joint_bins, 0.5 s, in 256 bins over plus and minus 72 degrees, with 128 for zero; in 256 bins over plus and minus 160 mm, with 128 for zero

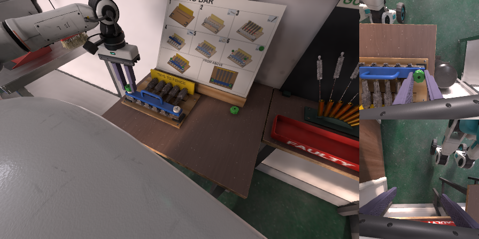R joints 117 76 -87 120 -69 112 -132, 330 -345 224, 0 0 -100, 0 100 0, 128. L joints 40 85 -36 101 -92 95 -147, 379 495 70, -1 0 -100, -33 94 0, 31. Torso joints 259. Base. Head 38 52. Camera 130 46 461, 49 38 -78, 62 -79 0

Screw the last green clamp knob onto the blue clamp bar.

128 128 128 128 128 128 128 255 133 126 131 127 128 137 128 91 128 128 128 128 128 128
